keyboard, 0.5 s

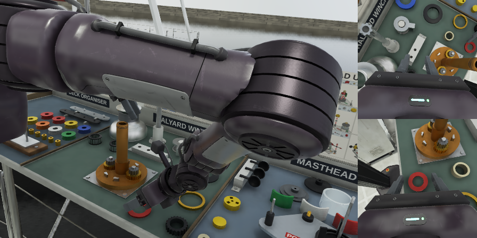R -61 463 596, -56 71 42, 60 0 80, 75. L -121 344 892, 50 86 -6, -12 0 -99, 41. Base. Camera 501, 3 37 93, 100 -8 0

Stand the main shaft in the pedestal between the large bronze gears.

L> d59 r39 w91 q12 j2
